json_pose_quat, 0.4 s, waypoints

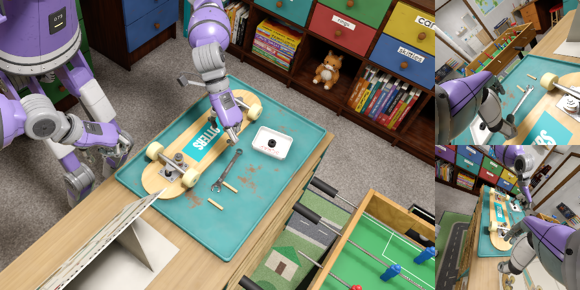R 335 -149 174, 0 0 -100, 49 87 0, 50, tips 14 14 124, 24 78 126, 6 79 126, -10 40 66. L 497 122 118, 1 0 -100, -95 30 -1, 32, tips 16 -14 108, 16 -79 109, 6 -44 75, -10 -40 66. Base. Camera 827 -478 967, -30 53 -79, 80 59 9
{"right": {"position": [0.335, -0.149, 0.174], "rotation": [0.000, -0.256, -0.967, 0.000], "gripper": 0.050, "thumb": [0.014, 0.014, 0.124], "index": [0.024, 0.078, 0.126], "middle": [0.006, 0.079, 0.126], "ring": [-0.010, 0.040, 0.066]}, "left": {"position": [0.497, 0.122, 0.118], "rotation": [0.005, -0.592, 0.806, -0.002], "gripper": 0.032, "thumb": [0.016, -0.014, 0.108], "index": [0.016, -0.079, 0.109], "middle": [0.006, -0.044, 0.075], "ring": [-0.010, -0.040, 0.066]}, "base": [0.000, 0.000, 0.000]}

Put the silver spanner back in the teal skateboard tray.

{"right": {"gripper": 0.051, "thumb": [0.015, 0.014, 0.125], "index": [0.024, 0.079, 0.125], "middle": [0.006, 0.080, 0.126]}, "left": {"position": [0.464, 0.113, 0.147], "rotation": [0.000, -0.506, 0.863, -0.002], "index": [0.016, -0.080, 0.109], "middle": [0.006, -0.044, 0.074], "ring": [-0.010, -0.041, 0.066]}, "base": [0.000, 0.000, 0.001]}
